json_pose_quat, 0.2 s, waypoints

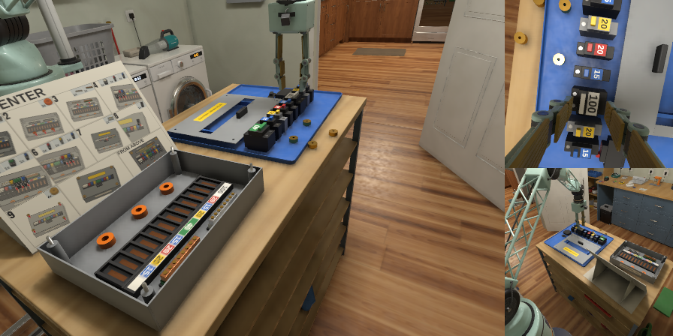R 897 418 994, 0 0 -100, -100 -5 0, 60. Base. Camera 1305 -487 1312, -46 69 -55, 86 51 -9
{"arm": {"position": [0.897, 0.418, 0.994], "rotation": [0.000, -0.724, 0.690, 0.000], "gripper": 0.060}, "base": [0.000, 0.000, 0.000]}

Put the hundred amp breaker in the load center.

{"arm": {"position": [0.898, 0.418, 0.981]}}
